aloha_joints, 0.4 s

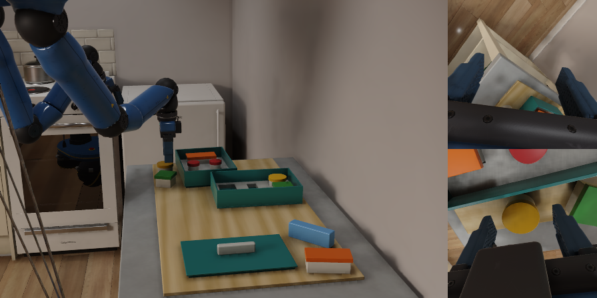R joints -28 34 68 0 -103 58, 568 40 77, -1 0 -100, -51 -86 0, 76. L joints 11 9 126 0 -114 -98, 497 299 188, 35 7 -93, 93 4 35, 94. Torso joints 705. Base. Camera -407 -1474 627, 60 75 -28, 78 -63 -1
[0.197, 0.161, 2.201, -0.002, -1.994, -1.718, 1.00, -0.482, 0.595, 1.189, 0.001, -1.790, 1.013, 0.81, 0.705, 0.000, 0.000, 0.000]

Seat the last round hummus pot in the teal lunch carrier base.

[0.197, 0.161, 2.201, -0.002, -1.994, -1.719, 1.00, -0.499, 0.587, 1.177, 0.001, -1.769, 1.030, 0.81, 0.705, 0.000, 0.000, 0.000]
